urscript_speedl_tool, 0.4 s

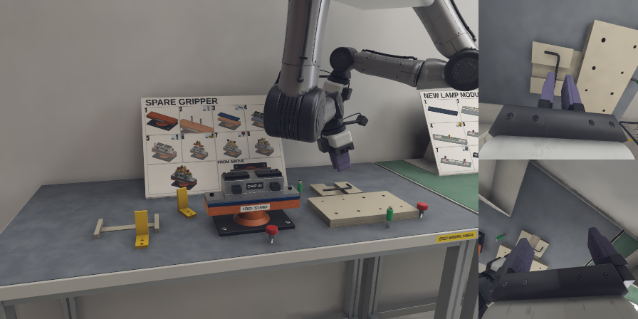R 290 183 1158, -18 97 13, 58 0 82, 94. L 291 299 972, 31 95 7, 22 0 -98, 16. Base. Camera 392, 0 28 96, 100 0 0

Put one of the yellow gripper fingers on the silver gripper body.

speedl(in_tool([0.000, 0.000, 0.000, 0.00, 0.00, 0.00]), a=5) # right
rq_move(0) # right
speedl(in_tool([-0.001, 0.000, -0.001, 0.00, 0.00, 0.00]), a=5) # left
rq_move(212) # left
set_base([-0.003, -0.002, 0.041])
